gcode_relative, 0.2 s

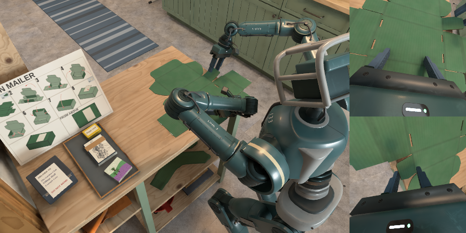R 548 -146 891, 1 42 -91, 2 91 42, 45. L 387 13 868, 76 -2 -65, -3 -100 0, 90. Base. Camera -90 662 1761, 48 -41 -77, -67 -75 -2

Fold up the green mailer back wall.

T1 G91 G1 X-0.1 Y6.3 Z11.9 A1.3 B-0.3 C-0.1 S44.3
